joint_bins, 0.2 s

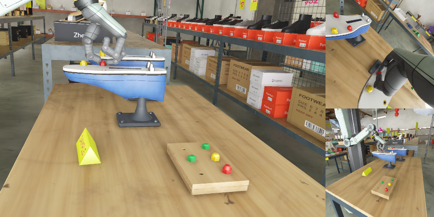R joints -79 -3 123 -1 -91 2, 147 417 160, -3 -14 -99, 23 96 -14, 2, tips 23 40 128, 24 72 131, 8 52 78, -14 50 69. Torso joints 721. Base. Camera 932 64 297, -77 56 -29, 57 82 6

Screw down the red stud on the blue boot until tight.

129 128 128 130 128 125 0 128 123 130 127 135 132 128 128 129 128 128 130 128 128 128 128
